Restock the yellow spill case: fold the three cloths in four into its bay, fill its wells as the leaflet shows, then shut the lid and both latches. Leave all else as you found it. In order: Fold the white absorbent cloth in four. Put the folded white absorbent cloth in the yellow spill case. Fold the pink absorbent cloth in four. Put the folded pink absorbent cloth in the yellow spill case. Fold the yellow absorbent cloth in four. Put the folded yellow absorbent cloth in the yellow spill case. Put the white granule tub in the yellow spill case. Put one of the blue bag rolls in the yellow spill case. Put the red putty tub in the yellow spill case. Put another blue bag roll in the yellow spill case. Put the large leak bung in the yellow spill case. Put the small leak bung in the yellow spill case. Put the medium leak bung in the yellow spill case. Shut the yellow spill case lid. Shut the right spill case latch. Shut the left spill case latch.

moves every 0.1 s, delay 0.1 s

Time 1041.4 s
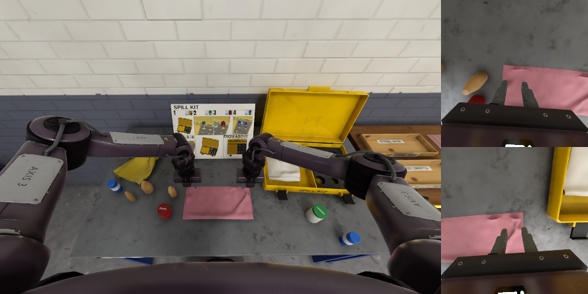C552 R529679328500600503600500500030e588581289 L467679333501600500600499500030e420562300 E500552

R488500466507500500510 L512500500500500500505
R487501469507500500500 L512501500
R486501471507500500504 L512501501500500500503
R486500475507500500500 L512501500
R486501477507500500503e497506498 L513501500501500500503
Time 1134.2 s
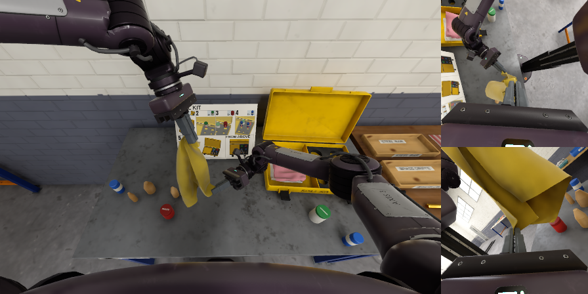C552 R491641310417500445458565563002e577583293 L482579317532589466470476408002e410498278 E500552

hold
R506496501504502498500 L499499501501495499500
R511494504507504495500 L499500503501490498500
R514493504508504494500 L499500502501488498500
R513493503508504495500 L499500502502488498500
R513493505508504495500 L498500503502488498500
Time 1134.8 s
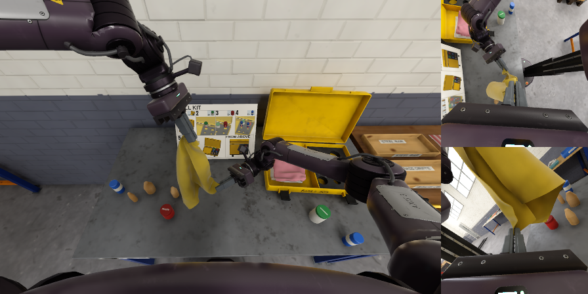C552 R497639312414512451467560573002e588581289 L482579319539588474485478404002e403502276 E500552

R513493505508504494500 L498500503501488498500
R513493505508504494500 L498501504501488498500
R513493505508504495500 L498501504502488498500
R514493505508504495500 L498501503502488498500
R514493505508504494500 L499501503501488498500
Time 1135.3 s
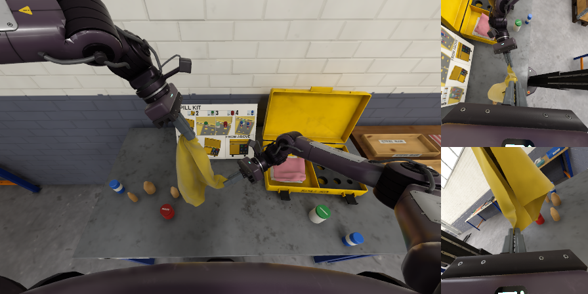C552 R504635316413529460479551583002e601578283 L481580322547587486507481402002e395507273 E500552

R514493505508504494500 L499501503501488498500
R514493505508504495500 L498502503502488499500
R515492505508504495500 L498503504502488499500
R515492505508504495500 L498503504502488499500
R516492506508504495500 L498503504503488499500
